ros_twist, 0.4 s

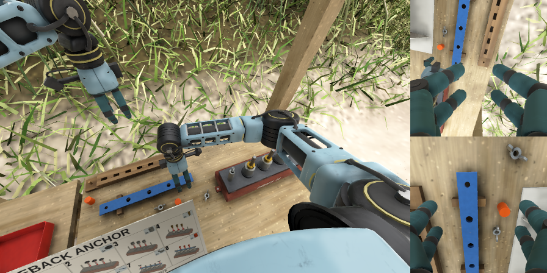R 401 -32 133, -1 -1 -100, -100 0 1, 97, tips 19 -57 131, 19 56 132, -19 56 131, -19 -56 131. L 511 80 399, 0 0 -100, 98 21 0, 32, tips 19 24 131, 19 -24 131, -19 -24 131, -19 24 131. Base. Camera 126 -28 675, 59 -23 -77, -36 -93 0

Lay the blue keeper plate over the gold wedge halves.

right_twist: {linear: {x: 0.032, y: 0.249, z: -0.098}, angular: {x: 0.00, y: -0.02, z: 0.00}}
right_gripper: {position: 0.098}
right_thumb: {thumb_x: 0.000, thumb_y: 0.000, thumb_z: 0.000}
right_index: {index_x: 0.000, index_y: 0.000, index_z: 0.000}
right_middle: {middle_x: 0.000, middle_y: 0.000, middle_z: 0.000}
right_ring: {ring_x: 0.000, ring_y: 0.000, ring_z: 0.000}
left_twist: {linear: {x: 0.000, y: 0.002, z: 0.000}, angular: {x: 0.00, y: 0.00, z: 0.00}}
left_gripper: {position: 0.032}
left_thumb: {thumb_x: 0.000, thumb_y: 0.000, thumb_z: 0.000}
left_index: {index_x: 0.000, index_y: 0.000, index_z: 0.000}
left_middle: {middle_x: 0.000, middle_y: 0.000, middle_z: 0.000}
left_ring: {ring_x: 0.000, ring_y: 0.000, ring_z: 0.000}
cmd_vel: {linear: {x: 0.000, y: 0.000}, angular: {z: 0.000}}
